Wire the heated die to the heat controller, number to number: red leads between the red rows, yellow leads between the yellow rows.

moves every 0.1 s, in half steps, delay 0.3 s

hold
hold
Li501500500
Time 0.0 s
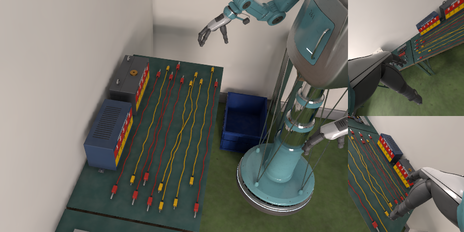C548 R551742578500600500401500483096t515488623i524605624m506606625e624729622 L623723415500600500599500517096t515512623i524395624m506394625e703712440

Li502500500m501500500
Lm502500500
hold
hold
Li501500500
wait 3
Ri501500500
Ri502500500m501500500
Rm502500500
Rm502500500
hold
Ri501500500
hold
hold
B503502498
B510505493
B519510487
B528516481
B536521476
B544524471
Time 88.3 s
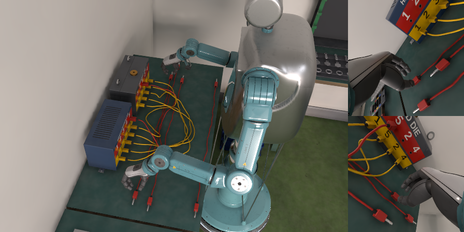C548 R503811607504598521402500519022t515528624i524565625m507565625e596773585 L470811430496598480598500480022t515472624i524434625m506435625e564764412

R496536501 L498538500
R498532500 L500532500
R500522500 L500522500
R500510500 L500510500
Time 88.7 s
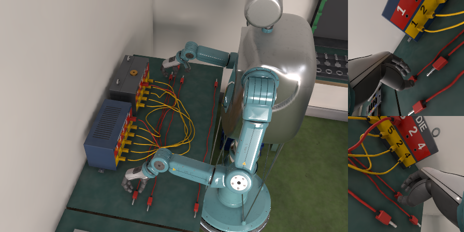C548 R502817607504598520402500518022t515528624i524565625m507565625e595773584 L469817431497598480598499481022t515472624i524434625m506435625e564765414

hold
hold
Rt500503500i500497500m500497500 Lt500497500i500502500m500502500
Rt500505500i500495500m500495500 Lt500495500i500504500m500504500
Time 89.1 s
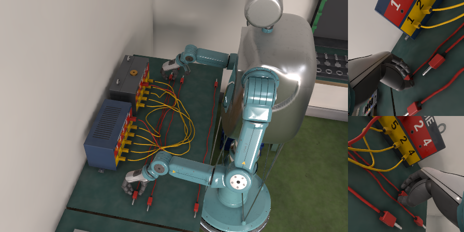C548 R502821607504598520402500518022t515528624i524565625m507565625e595773584 L469821431496598480598500481022t515472624i524435625m506435625e563766415

Ri500495500m500495500 Lt500495500m500504500
Rt500505500i500494500m500495500 Lt500495500i500505500m500504500
Rt500500499i500494500m500499500 Lt500495500i500505500m500505500
Ri500496500 Lt500501500i500505500m500499500
Rt500506499i499498499m500497499 Li500506500m500499500
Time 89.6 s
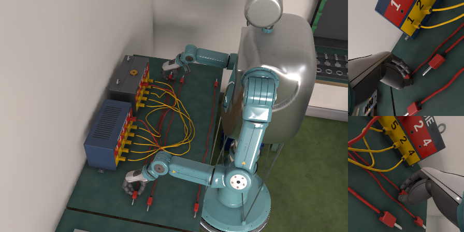C548 R502821607504598520402500518014t515532625i524561626m507561626e595773584 L469820431496598480598500481014t515468625i524438625m506438625e564766415

Rt501512497i499496498m499494498 Lt500495498i500502499m500503499
Rt502516496i499495497m499493497 Lt501488497i499503498m500506498
Rt501514496i499494498 Lt501485496i498505498m499507498
Ri499493498 Lt501486496i498506498m499507497
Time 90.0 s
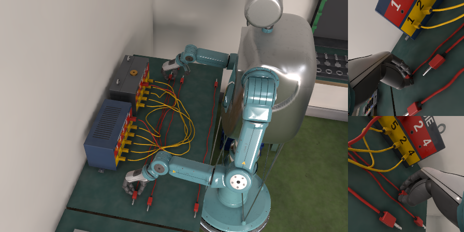C548 R502821607504598520402500518012t515532624i524559626m507560626e595773584 L469820431496598480598500481013t515468625i524442626m507438625e564766415

Rt500508498i499496499m500495498 Li499507498
Rt500510497i499495498
R500500500t500509498i499496499
R502496500 L502500498
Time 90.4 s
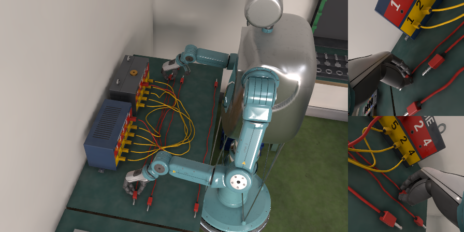C548 R502821607504598520402500518009t516534624i524558625m506559625e595773584 L469820431496598480598500481009t516465624i523442625m506440625e564766415

R508486499500496500500t500509497 L512488498498504500500
R516474497500488500500 L521470494500510500500
R529462494500476500500 L539452491500522500500
R541454492500466500500 L557444489500534500500
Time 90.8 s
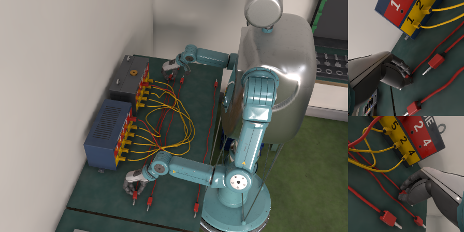C548 R502820607504598520402500518010t516534625i524558626m506559625e596773584 L470820431497598480598500481009t515465624i524442625m506440625e564766415

R555454490500462500500t500510497i499495498 L578446491500540500500
R566458485500462500500t499511497i499494498m500494498 L592450491500540500500
R572462482500462500500t499512496m500493497 L600456491500540500500
R576466480500460500500i498494498 L600458499500540500500e567408436
